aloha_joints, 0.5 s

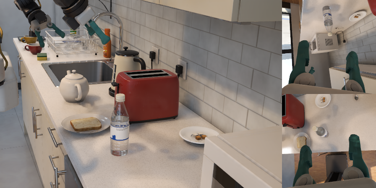R joints -85 60 -130 144 -97 -82 -78, 369 -206 448, 63 18 -76, 14 -98 -11, 72. L joints -31 -1 -76 142 -127 -64 -163, 321 236 357, 40 -64 -66, 91 24 33, 72. Torso joints 898. Camera 79 -1200 627, 37 87 -32, 92 -38 4
[-0.546, -0.024, -1.319, 2.474, -2.217, -1.125, -2.844, 1.00, -1.485, 1.042, -2.264, 2.506, -1.697, -1.437, -1.361, 1.00, 0.898]

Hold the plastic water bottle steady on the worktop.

[-0.645, -0.015, -1.190, 2.389, -2.323, -1.001, -2.704, 1.00, -1.398, 1.030, -2.032, 2.486, -1.634, -1.381, -0.800, 1.00, 0.898]
